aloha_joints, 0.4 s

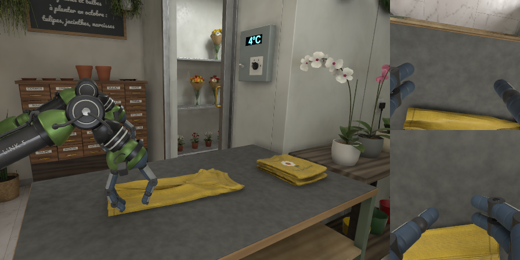R joints -12 11 103 -11 -71 -164, 595 -134 874, 7 1 -100, -99 8 -7, 38, tips 0 -28 146, 12 27 147, -12 27 147. L joints 2 7 115 -8 -74 -168, 574 249 912, 14 0 -99, 96 25 13, 95, tips 0 56 146, 12 -56 147, -12 -56 146. Torso joints 605. Base. Camera 571 -671 1166, 31 93 -22, 95 -32 1
[0.027, 0.116, 2.002, -0.148, -1.297, -2.925, 0.75, 0.000, 0.056, 0.146, 0.012, -0.056, 0.147, -0.012, -0.056, 0.146, -0.209, 0.189, 1.806, -0.200, -1.245, -2.864, 0.30, 0.000, -0.028, 0.146, 0.012, 0.027, 0.147, -0.012, 0.027, 0.147, 0.605, 0.000, 0.000, 0.000]

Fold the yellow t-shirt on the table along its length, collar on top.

[-0.010, 0.120, 1.999, -0.152, -1.312, -2.922, 0.53, 0.000, 0.041, 0.145, 0.012, -0.041, 0.147, -0.012, -0.039, 0.147, -0.226, 0.191, 1.815, -0.193, -1.265, -2.872, 0.25, 0.000, -0.025, 0.145, 0.012, 0.025, 0.147, -0.012, 0.025, 0.146, 0.605, 0.000, 0.000, 0.000]
